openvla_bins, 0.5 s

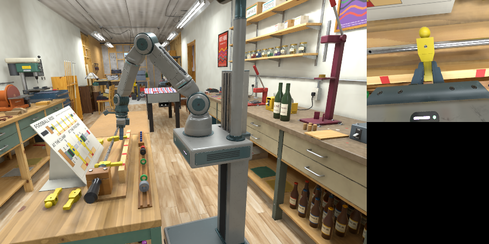R -366 89 1223, -7 97 23, -20 -24 95, 17. Base. Camera 457, -3 -97 -25

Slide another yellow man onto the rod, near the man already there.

147 151 34 128 128 128 0 128 128 128
